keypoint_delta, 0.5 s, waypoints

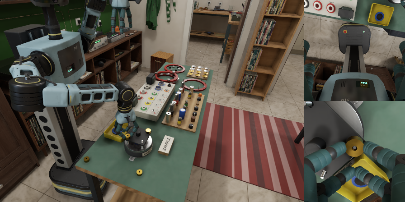R -101 576 590, 0 100 0, -92 0 -40, 18, tips 19 -17 130, 19 18 131, -19 6 127, -19 -6 127. L -129 170 852, 0 100 0, -19 0 -98, 112, tips 19 66 131, 19 -66 131, -19 -66 131, -19 66 131. Base. Camera 680, 2 56 83, 100 -3 0

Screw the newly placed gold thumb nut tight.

R494499497498501517502501481t500496500i500504500m500505500r500495500 L500500501500500499500500499 B500500500
